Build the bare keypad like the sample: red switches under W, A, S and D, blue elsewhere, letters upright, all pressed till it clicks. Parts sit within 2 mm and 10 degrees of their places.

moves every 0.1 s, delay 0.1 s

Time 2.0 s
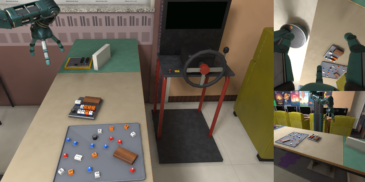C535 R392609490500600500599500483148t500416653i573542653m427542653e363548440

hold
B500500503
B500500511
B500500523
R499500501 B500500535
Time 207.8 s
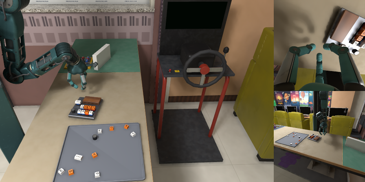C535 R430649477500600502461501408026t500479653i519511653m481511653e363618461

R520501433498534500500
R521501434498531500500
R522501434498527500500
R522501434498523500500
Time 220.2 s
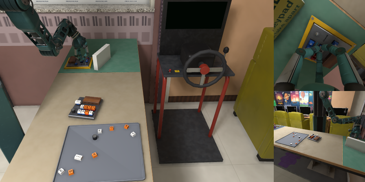C535 R410657574500600501400500496009t500492652i513508652m487508652e388608508

Ri492498497m508498497
Ri492498497m508498497
Ri492498497m508498497
Ri494498498m506498498
Ri498499499m502500499
Rt500499500i501500500m499500500
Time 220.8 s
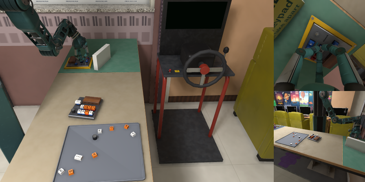C535 R410657574500600501400500496009t500492652i514508653m487508653e388608508

Rt500498500m499501500
Rt500497500i502501500m498501500
Rt500497500m497502500
R500501500t500496500i504502499m495503500
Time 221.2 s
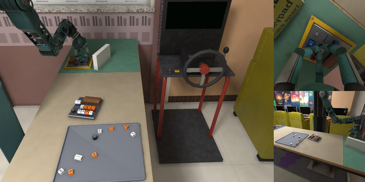C535 R410657574500600501400500496013t500490652i515509653m486508652e388608508

Rm494503501
Ri502501500m494504501
Ri499500500m493504502
Ri498499500
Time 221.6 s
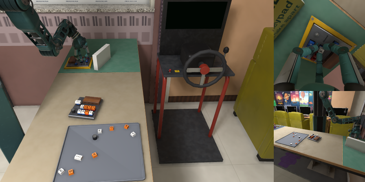C535 R410657574500600501400500496019t500487652i518511652m484509651e388608508

R500497501i498499500m493504503
R499493501
R500491501
R500492500t500496500m502499500
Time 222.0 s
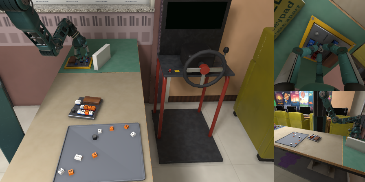C535 R410656574500600501400500496022t500487652i516510652m478513653e388608508

Rm506497499
Rt500496501i499500500m506496499
hold
hold
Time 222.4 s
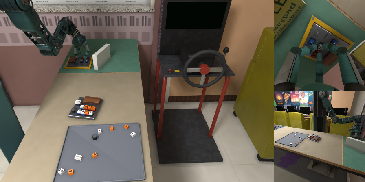C535 R410654574500600501400500496021t500483652i516509652m483510653e388607508

R499501500500493499500
R498502500500488499500
R498504499500490500500
R500505500
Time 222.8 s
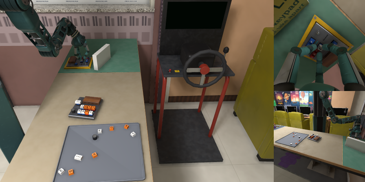C535 R409655574501600500401501486020t500482653i516509652m484509652e388608507

R501506500
R500506500
R500504500
R500502500
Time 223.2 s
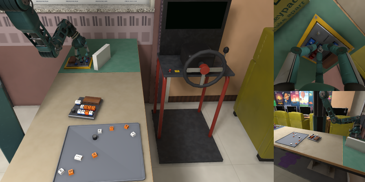C535 R409657574500600501401500484020t500482653i516509652m484509652e388609506

hold
hold
Rt500506500i496498500m504498500
hold
Rt500506500i496497500m505497500
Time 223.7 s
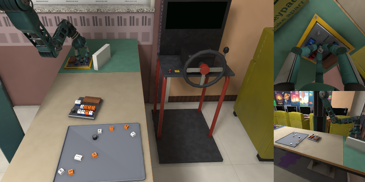C535 R409657574500600501401500484017t500485653i515508653m485509653e388609506

Rt500506500i500500499m500500499
Rt500506500i500500499m500500499
R500501500t500506500
Rt500502498i495497498m505497498
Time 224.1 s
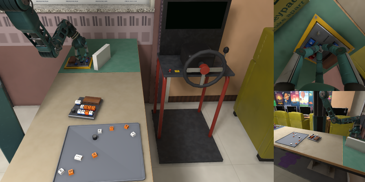C535 R409657574500600501401500484012t500491653i515508653m485509653e388609506

Rt500504497i492496497m509495497
hold
Rt500503498i495498498m506497497
hold
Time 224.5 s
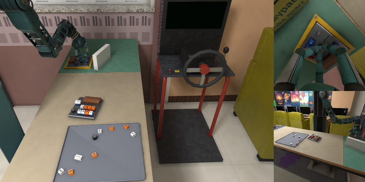C535 R409657574500600501401500484010t500491653i513508652m486508653e388609506

Rm506497497
Ri495498498
R500500500500504500500i495498498
R500500500500510500500i495498498
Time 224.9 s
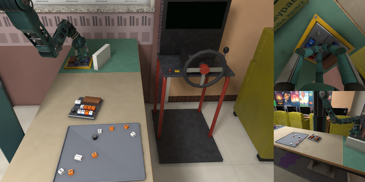C535 R409657574500600501401500485010t500491652i513508652m486508653e388609506

R500500500500511500500i494498498
R501501500500507500500t500504498i494498498m507496497
Ri494498498
Rt500505498i495498498
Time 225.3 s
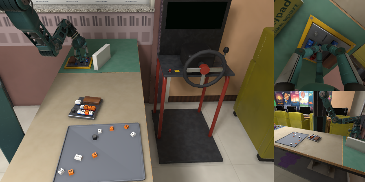C535 R409657574500600501400500496011t500491652i513507652m486508653e388608508

R501501501i495498498
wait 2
Rt500502499i497499499m504498498
Rt500500499i499500500m501500500
Rt500499500i501500500m499501500
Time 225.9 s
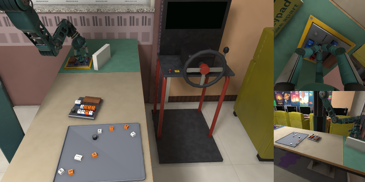C535 R409657574500600500400500496011t500491653i513507653m486508653e388608508

Rt500498500i502501500m498501500
Rt500498500i502501500m497502500
Rt500497500i503502500
Rt500496500i504502500m494503501
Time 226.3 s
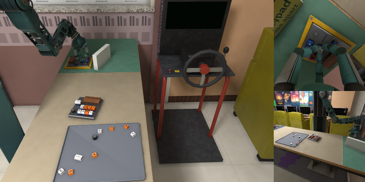C535 R409657574500600500400500496015t500488653i515509653m485509652e388608508

Rt500497500m494504501
Ri501500500m493504501
Ri498499500
R501498501
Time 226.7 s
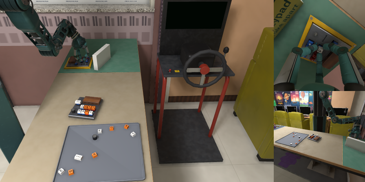C535 R409657574500600500400500496023t500485653i518510653m480511653e388608508

R500494500
R500492500t500498500m501499501
R500492500m504497500
R500494499t500498500m506497500
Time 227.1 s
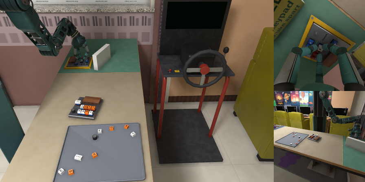C535 R409655574500600501400500496023t500484653i516509653m478512653e388608508

Rm505497499
hold
hold
R500501501500491500500
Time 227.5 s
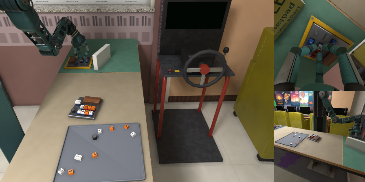C535 R409654574500600501400500496020t500482653i516509653m484510653e388607508

R500502501500484500500
R500504500500487500500
R500505500
R500506500500499500500
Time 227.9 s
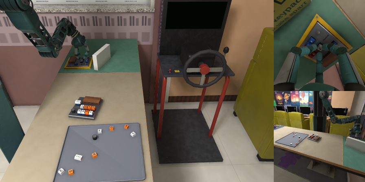C535 R409655574500600500402500481020t500482653i516509653m484509653e388609506

R500506500
R500504500
R500502500
hold
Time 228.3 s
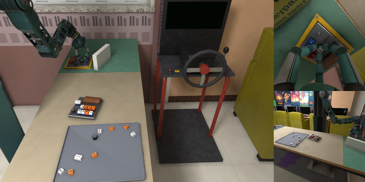C535 R409657574500600500402500481020t500482653i516509653m484509653e388609505

hold
R500500500
hold
Rt500503500i497498500m503498500
Rt500505500i495497500m505497500
Rt500505500
Rt500505500i499500499m500500499
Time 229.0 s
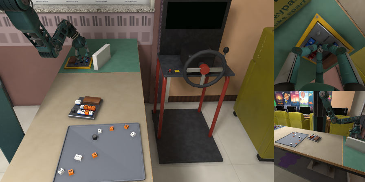C535 R409657574500600500402500481016t500485653i514508653m485508653e388609505

Rt500505500m500500499
Rt500505500
Rt500501499i498499499m502499499
Rt500503498i493496497m506496497
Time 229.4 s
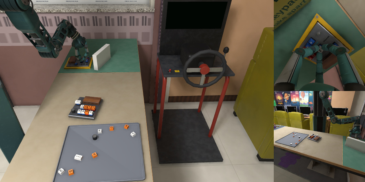C535 R409657574500600500402500481013t500490653i515508653m485509653e388609505

Rt500503497i492496496m508496496
Ri493496497m507496497
hold
Rt500503499
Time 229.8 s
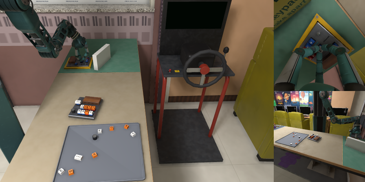C535 R409657574500600500402500481011t500491652i513508652m486508652e388609505

hold
R500500500500502500500i494497497m506497497
R500500499500514500500
R500500499500524500500
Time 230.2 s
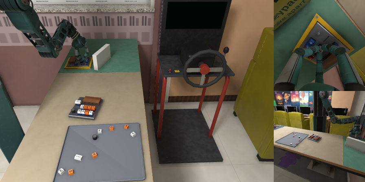C535 R409657574500600500401500483011t500491652i513508652m486508652e388609506

R500501499500519500500
R501501500500508500500
hold
hold
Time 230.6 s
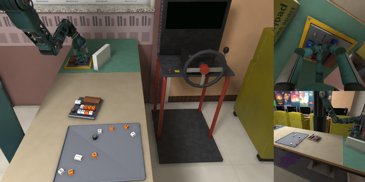C535 R409657574500600501400500505010t500491652i513508652m486508652e388607509

R501501500499503500500
R501501500499506500500
hold
R501501500
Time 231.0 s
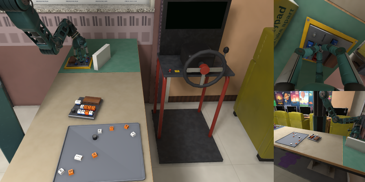C535 R409657574500600500400500510010t500491652i513508652m486508652e388606510

hold
hold
Rt500501499i497499499m503499499
Rt500499500i499500500m501500500
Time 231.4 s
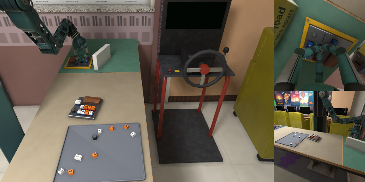C535 R410657574500600500400500510010t500491652i513508652m486508652e388606510

Ri501500500m499500500
Rt500498500i501501500m498501500
Rt500498500i502501500m497501500
Rt500497500i503501499m497502500
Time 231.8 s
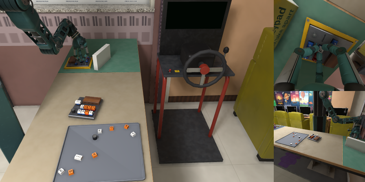C535 R410657574500600500401500510013t500489652i515509653m486508652e388606510

Rm496502500
Rt500498500i501500500m496502501
R500498500i499499500m496502501
R500494501m496503502
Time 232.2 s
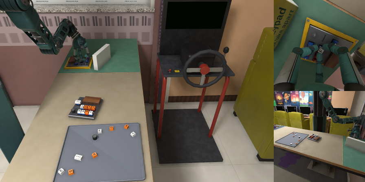C535 R410657574500600500401500510018t500486652i517510652m484509651e388606510

R500492501
R500491500t500497500m501500500
R500494500t500496500m503498500
R500497500m504498500
